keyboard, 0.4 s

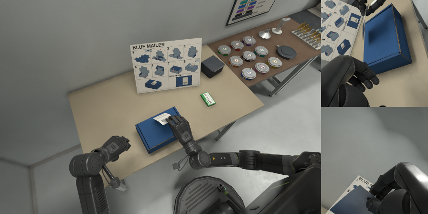R 49 716 342, -47 42 77, -23 -91 36, 0, tips 16 43 123, 21 55 125, 4 53 125, -12 51 121, -27 52 109. L -162 719 191, -11 99 9, -63 0 -77, 38, tips 15 -20 124, 21 -73 125, 4 -74 126, -12 -74 122, -27 -76 109. Base. Camera 885, 1 86 51, 100 -1 0

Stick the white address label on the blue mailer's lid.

R> d3 f25 s5 L> d29 f9 w51 k4 e8 z2
